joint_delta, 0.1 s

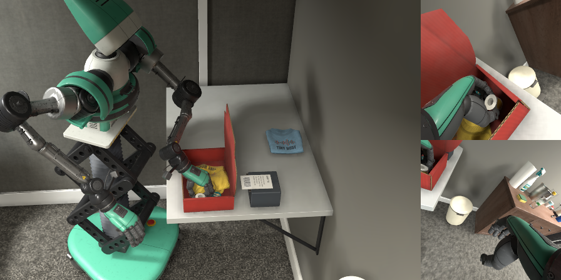R joints 38 124 -80 132 24 -12 77, 286 -458 89, 0 0 -100, 100 -10 0, 50, tips 15 14 125, 21 79 125, 4 79 125, -13 80 121, -28 82 109. L joints 61 -3 -91 82 16 -87 91, 435 -159 24, 5 0 -100, -100 -4 -5, 27, tips 15 -24 124, 21 -67 126, 4 -65 125, -13 -59 122, -27 -61 109. Torso joints 273. Base. Camera 871 -1501 1381, -22 76 -61, 96 28 0

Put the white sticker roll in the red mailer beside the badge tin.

R500500500500500500500501t500500500m500500500l500500500 L500500500499500501500507t500503500i500495499m500492500r500488500l499489500 B500500500
